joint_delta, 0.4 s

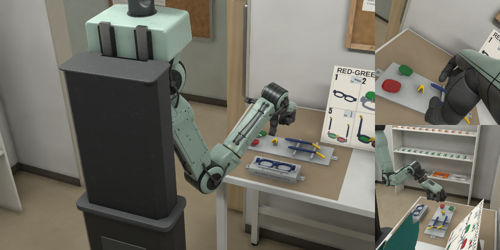R joints 31 15 112 18 -87 -15, 605 -209 113, 11 6 -99, 98 -15 10, 24, tips 22 26 128, 22 86 130, 8 52 90, -13 48 80. Torso joints 676. Base. Camera -936 -525 1078, 78 35 -52, 38 -92 -4

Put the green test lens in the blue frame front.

R375552378366529611501t500500500i500500499m500500500r500501500 B500500500
